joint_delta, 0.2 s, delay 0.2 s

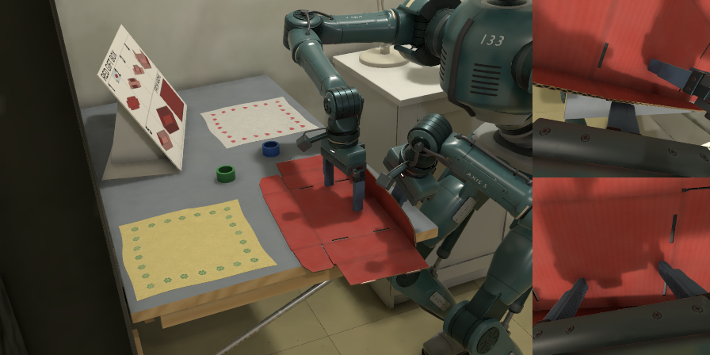R joints 96 18 -104 99 -87 77 -98, 421 -25 795, 1 0 -100, -4 -100 0, 110. L joints 43 40 -43 122 78 -94 63, 373 98 816, -2 -43 -90, -3 -90 43, 0. Torso joints 271. Base. Camera 1049 950 1488, -36 -79 -49, -89 45 -7

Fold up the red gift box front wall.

R497499497499498498498501 L497499498493494505494503
